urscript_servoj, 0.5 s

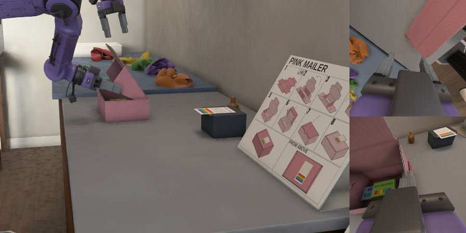R joints 100 25 43 124 -142 -103 165, 512 -104 115, 93 -2 -37, -3 -100 -3, 2. L joints 128 32 61 97 -43 -88 18, 544 126 294, 20 0 -98, -88 -45 -18, 70. Torso joints 755. Base. Camera 305 -1638 401, 25 94 -24, 97 -26 1
servoj([1.7366, 0.4424, 0.7530, 2.1573, -2.4851, -1.7985, 2.8837]) # right
rq_move(249) # right
servoj([2.2329, 0.5592, 1.0563, 1.6868, -0.7572, -1.5289, 0.3126]) # left
rq_move(64) # left
set_torso([0.755])
set_base([0.000, 0.000, 0.0000])

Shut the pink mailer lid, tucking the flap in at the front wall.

servoj([1.7339, 0.4426, 0.7540, 2.1583, -2.4878, -1.8066, 2.8897]) # right
rq_move(254) # right
servoj([1.9937, 0.1904, 1.1871, 1.2551, -0.5544, -1.7260, -0.0782]) # left
set_base([0.000, 0.000, 0.0001])
